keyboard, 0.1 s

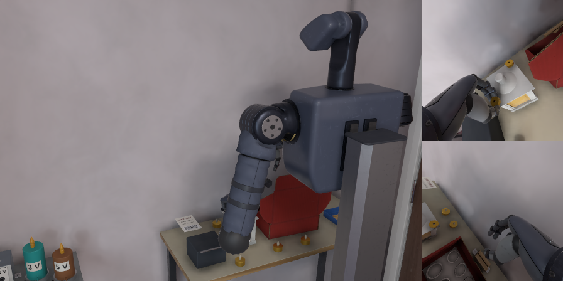R 259 680 1631, 0 100 0, -72 0 70, 29, tips 15 25 125, 24 69 126, 6 69 125, -10 40 66, -21 39 60. L 97 806 1411, 0 100 0, 44 0 -90, 16, tips 15 -31 124, 23 -63 126, 6 -61 124, -10 -40 63, -21 -39 57. Camera 1721, 0 33 95, 100 0 0

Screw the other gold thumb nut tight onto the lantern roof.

R> x1 L> d1 w1 e12 x15 thumb -1 4 2 index 0 -1 1 middle 0 -2 1
